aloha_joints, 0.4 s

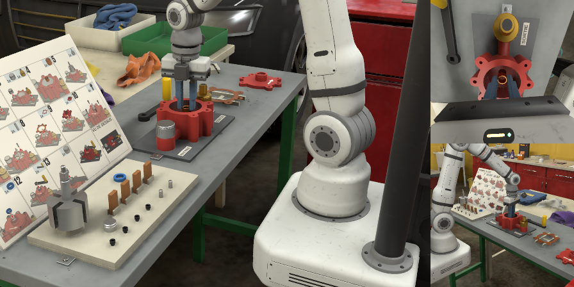R joints 17 11 120 0 49 64, 461 -120 60, 0 0 -100, -99 -15 0, 20. Torso joints 441. Camera -94 989 558, 35 -83 -44, -92 -40 1
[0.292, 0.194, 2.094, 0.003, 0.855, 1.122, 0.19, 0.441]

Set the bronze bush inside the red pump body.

[0.290, 0.219, 2.114, 0.002, 0.807, 1.128, 0.00, 0.441]
